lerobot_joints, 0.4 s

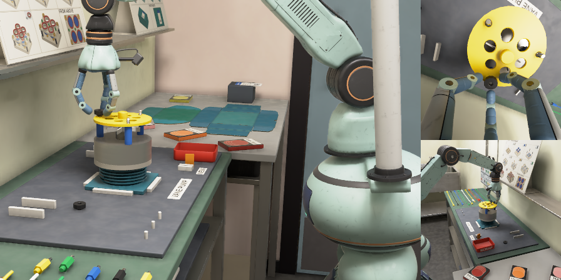R joints -14 32 73 -2 67 -74, 563 143 192, 1 0 -100, 1 100 0, 34, tips 0 -25 146, 21 13 147, -21 12 146. Torso joints 286. Base. Camera 67 1431 465, 17 -95 -24, -98 -18 3
{"j1.pos": -14.4, "j2.pos": 32.2, "j3.pos": 73.0, "j4.pos": -2.2, "j5.pos": 67.4, "j6.pos": -74.1, "grip.pos": 24, "thumb_x.pos": 0.0, "thumb_y.pos": -25.3, "thumb_z.pos": 146.4, "index_x.pos": 21.5, "index_y.pos": 12.9, "index_z.pos": 146.7, "middle_x.pos": -21.2, "middle_y.pos": 12.1, "middle_z.pos": 146.1, "t1.pos": 285.9, "forward.pos": 0.0, "left.pos": 0.0, "turn_left.pos": 0.0}

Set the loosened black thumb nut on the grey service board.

{"j1.pos": -14.4, "j2.pos": 32.1, "j3.pos": 73.2, "j4.pos": -2.2, "j5.pos": 67.2, "j6.pos": -18.1, "grip.pos": 24, "thumb_x.pos": 0.0, "thumb_y.pos": -25.1, "thumb_z.pos": 146.4, "index_x.pos": 20.8, "index_y.pos": 12.9, "index_z.pos": 146.7, "middle_x.pos": -21.5, "middle_y.pos": 12.1, "middle_z.pos": 146.1, "t1.pos": 285.9, "forward.pos": -0.2, "left.pos": -0.2, "turn_left.pos": 0.0}
